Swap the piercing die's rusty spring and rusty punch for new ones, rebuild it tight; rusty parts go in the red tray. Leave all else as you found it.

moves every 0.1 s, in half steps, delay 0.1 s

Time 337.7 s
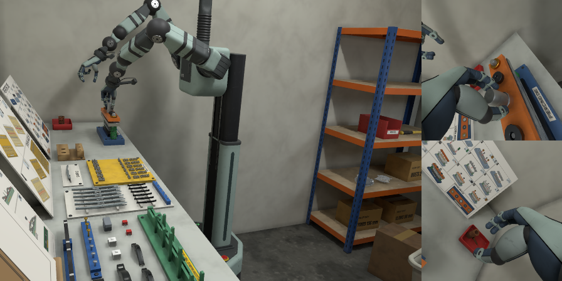C515 R359557684500600499409500458038t513514604i520565606m505565605r492534556e426463728 L391581659501600500579499438030t513482604i520439605m506440605r492467555e452493603

L498498501500394500500
L499498498500394500500
L499498498498392501500
L499498498498392501500
L502500499498392501500
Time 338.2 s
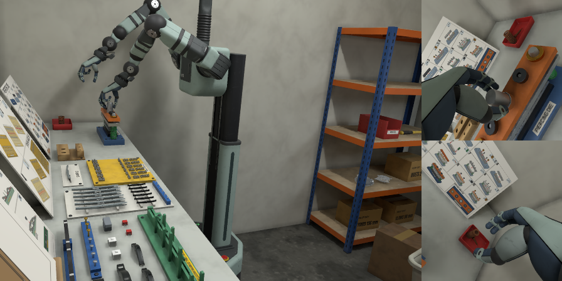C515 R359557684500600499409500458038t513514604i520565606m505565605r492534556e426463728 L391581659501600501597499523030t513482604i520440605m506440605r492466555e447490619

L504500499500398500500
L504498499500434500500
L504500499t500498500
Lt500499500
hold
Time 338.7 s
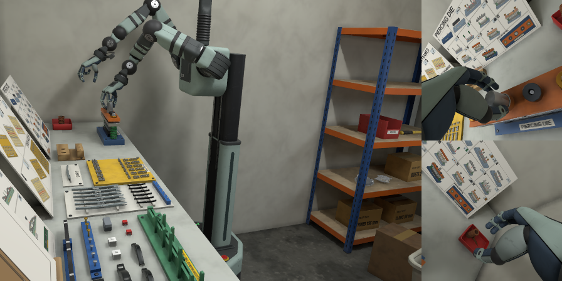C515 R358557684500600499409500458038t513514604i520565606m505565605r492534556e426463728 L390581659500600501568500573030t512482604i520440605m506440605r492466555e442494639

hold
hold
Lt500500501i500503500m500504500
Lt500501500i500505500m500505500
Li500505500m500505500
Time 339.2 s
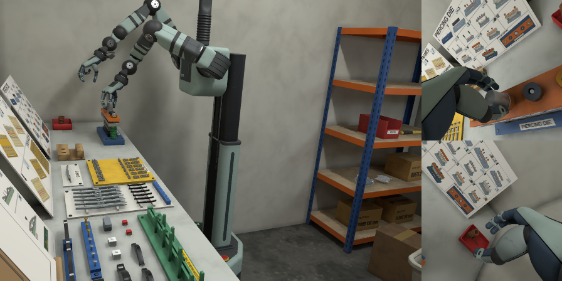C515 R358557684500600499409500458038t513514604i520565606m505565605r492534556e426463728 L391581659500600500569500573029t512482605i520441605m506442605r492466555e442494640

Li500505500m500505500
Li500505500m500505500
Lt500499500i500505500m500505500
Li500505500m500505500
Li500506500m500501500
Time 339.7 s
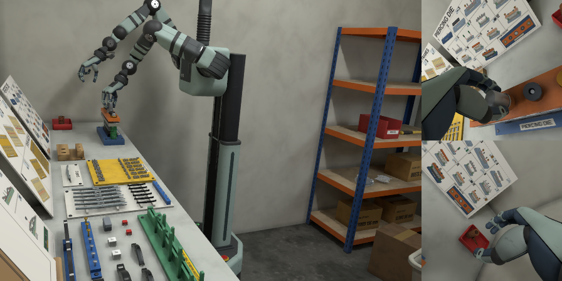C515 R359557684500600499409500458038t513514604i520565606m505565605r492534556e426463728 L391581658500600500569500573022t512483604i520449606m506448606r492466555e442494639

Lt500496500i499502500m500502499
Lt501490498i499503498m499504497r500500499
Lt501488498i499504498m499506498r500500497
hold
L502498499500524500500t501489498i499506498m500507498
L501498502500568500500r500500498
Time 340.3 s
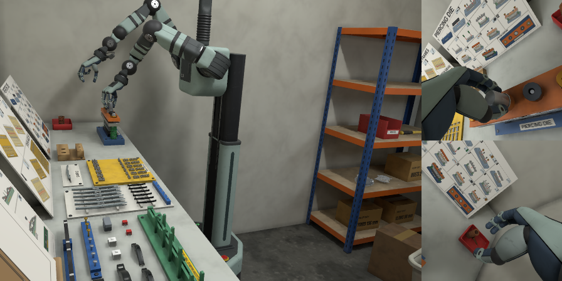C515 R359557684500600499409500458038t513514604i520565606m505565605r492534556e426463728 L391581658500600500569500573019t512481604i520450605m505449606r492466553e442494640

L503498501500598500500r500500498
L503498501501608502500
L503498503501610502500r500500498
L505498502500610500500t499488497i498506498m500507497r500500498
L505498502500612500500t499486497i498507498r500500498
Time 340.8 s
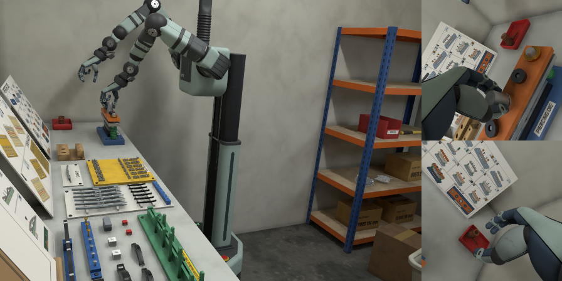C515 R359557684500600499409500458038t513514604i520565606m505565605r492534556e426463728 L390581659501600500600499498018t514481605i520450605m505450606r492466550e448489616

L507498502503612501500t499485496i498508497m500508496r500499498
L507498502503612501500e503534463
L506498500500612500500
L506498500500610500500r500499499
L506498500500610500500
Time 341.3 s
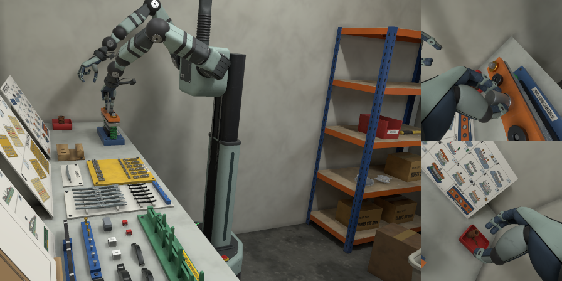C515 R359557684500600499409500458038t513514604i520565606m505565605r492534556e426463728 L391581660500600500540500408018t513480604i520450605m506449606r492465548e449495605

L507498497500610500500
L507500497500612500500
L507500497498610501500
L507498497498610501500
L507498497500586500500
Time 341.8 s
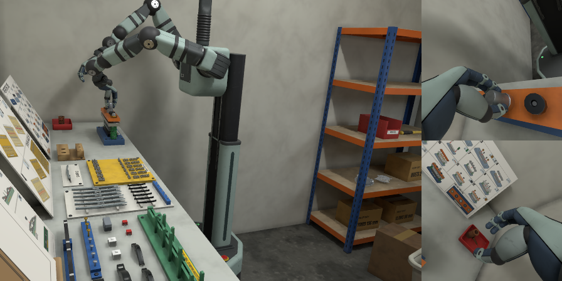C515 R359557684500600499409500458038t513514604i520565606m505565605r492534556e426463728 L392581660500600500450500413018t513480604i520450605m506449606r492464547e441503621

L506498498500542500500t498487497i499507498r500499500
Lt498489497m499507497
Lt498490498i499506499
hold
hold
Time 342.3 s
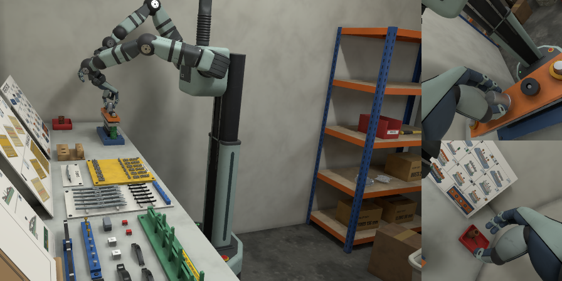C515 R359557684500600499409500458038t513514604i520565606m505565605r492534556e426463728 L392581660500600500421500439018t512481604i520450606m505449606r492464547e438508630

L504498499i499505498
L506498498
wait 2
Lt500491498i500503499m500505498
L504496499500496500500t500497500i500501500m500502500
L504496499500490500500t500501500i500499500m500499500
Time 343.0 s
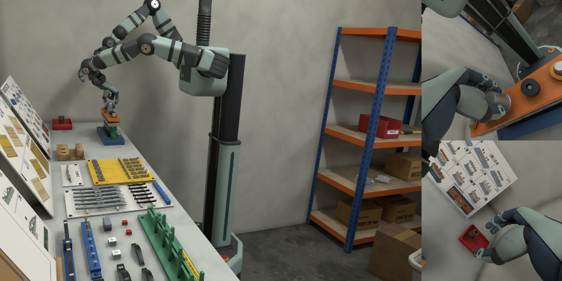C515 R358557684500600499409500458038t513514604i520565606m505565605r492534556e426463728 L392581660500600500421500438019t512481604i520451605m505450606r492463547e438508630

L504498500500476500500
L504498500500444500500t500501500i500499500
L502498499500412500500t500501500m500499500
L502498499500396500500t500503500i500497500m500497500
L500498500503392501500t501504500i500493500m500492500r500501502e540470414
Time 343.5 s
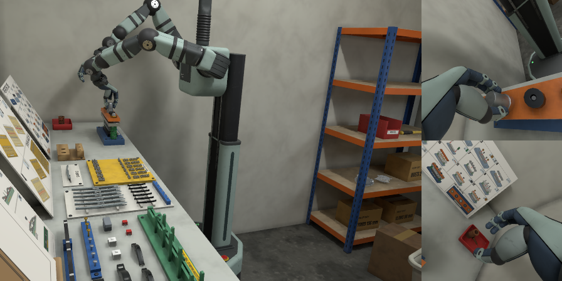C515 R358557684500600499409500458038t513514604i520565606m505565605r492534556e426463728 L392581660501600500452500412023t511484605i520449606m505448606r492463547e441502621

L498496501503394501500t501501500i500491500m500490499r500502505
L497496499500394500500t501498500m500494500r500502505
L497498499500392500500t501497500m500499500r500501505e529484459
L498498501500392500500t500496500m500501500r500501504
L498500501500394500500
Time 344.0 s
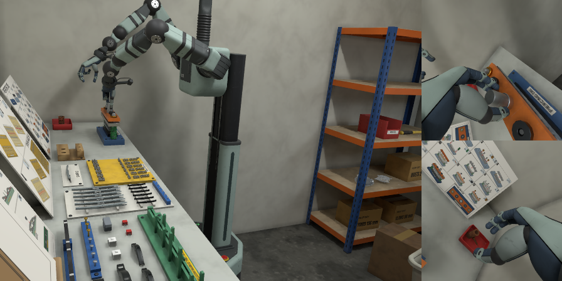C515 R359557684500600499409500458038t513514604i520565606m505565605r492534556e426463728 L392581660501600500557500418032t512484605i520440606m505439606r492466553e452493603

L497500499498394501500t500498500e491482533
L499498498498392501500r500500501
L499498498500392500500
L497498499500392500500
L499498498498392501500
